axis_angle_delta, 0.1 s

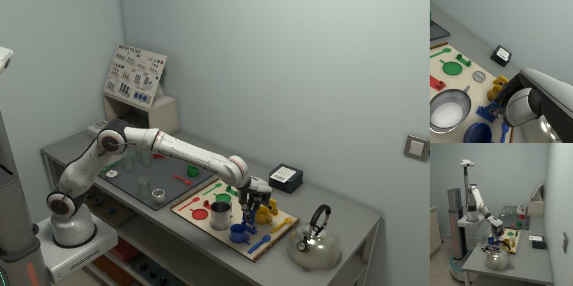R 535 -507 112, 1 1 -100, 100 -3 1, 3, tips 22 53 176, 34 77 178, 9 78 178, -15 61 79, -32 60 72. Base. Camera -514 -1250 1113, 66 58 -48, 66 -75 -1

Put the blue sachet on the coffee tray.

position: 0.1 0.1 -0.4; rotation: -0.99 -0.03 -0.15 0.4; gripper: 0.0; thumb: 0.1 0.9 -0.3; index: -0.1 -0.5 -0.2; middle: 0.0 -0.5 -0.2; ring: 0.1 0.0 0.0; little: 0.1 0.0 0.0
base: 0.0 0.0 0.0
